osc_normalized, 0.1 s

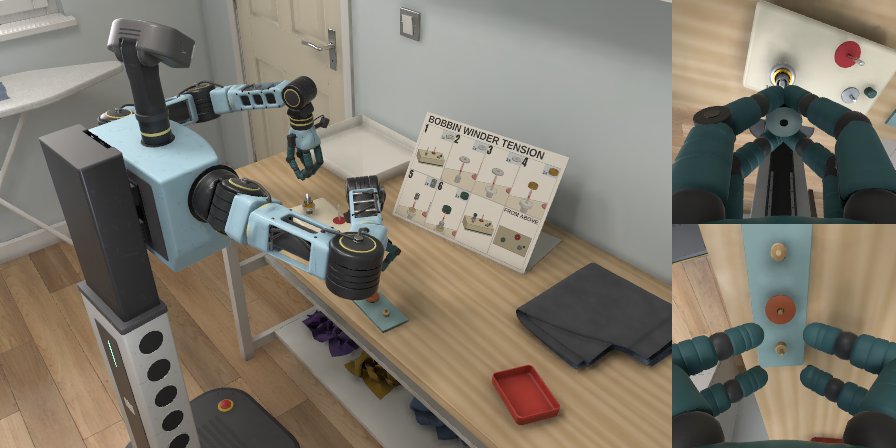R 355 -304 94, 7 -1 -100, 97 -22 7, 24, tips 19 -20 109, 19 20 109, -19 20 109, -19 -20 109. L 455 34 185, 0 0 -100, 8 -100 0, 0, tips 19 6 131, 19 -6 131, -19 -6 131, -19 5 131. Base. Camera -474 -1162 1032, 54 63 -56, 74 -67 -5

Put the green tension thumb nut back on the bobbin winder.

[0.000, 0.000, 0.000, 0.000, 0.000, 0.000, 0.58, 0.000, 0.000, 0.000, 0.000, 0.000, 0.000, 0.000, 0.000, 0.000, 0.000, 0.000, 0.000, -0.001, 0.005, -0.083, -0.002, 0.001, -0.007, 1.00, 0.000, 0.000, 0.000, 0.000, 0.000, 0.000, 0.000, 0.000, 0.000, 0.000, 0.000, 0.000, 0.000, 0.000, 0.000]
